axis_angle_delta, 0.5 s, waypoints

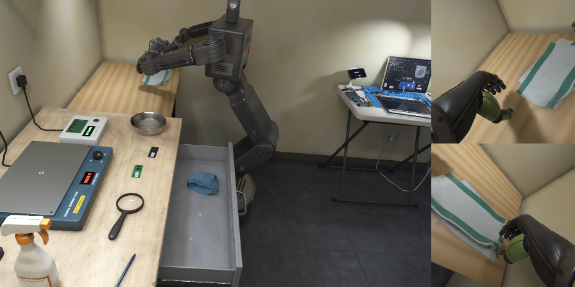R 494 -395 72, 4 -13 -99, 96 26 0, 32, tips 15 24 125, 21 70 126, 4 71 125, -12 71 122, -28 73 109. L 512 -111 103, -3 -11 -99, -98 19 1, 50, tips 15 -14 124, 21 -79 125, 4 -79 125, -13 -80 122, -27 -82 109. Base. Camera -282 1604 876, 16 -82 -56, -96 -25 10

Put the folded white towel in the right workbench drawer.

right position: 0.0 0.0 0.1; gripper: 3.2; index: 0.0 0.0 0.0; middle: 0.0 0.0 0.0; ring: 0.0 0.0 0.0; little: 0.0 0.0 0.0
left position: 1.0 -4.2 -1.4; rotation: -0.23 -0.04 -0.97 3.6; thumb: 0.0 0.0 0.0; index: 0.0 0.0 0.0; middle: 0.0 0.0 0.0; ring: 0.0 0.0 0.0; little: 0.0 0.0 0.0
base: 0.0 0.0 0.0
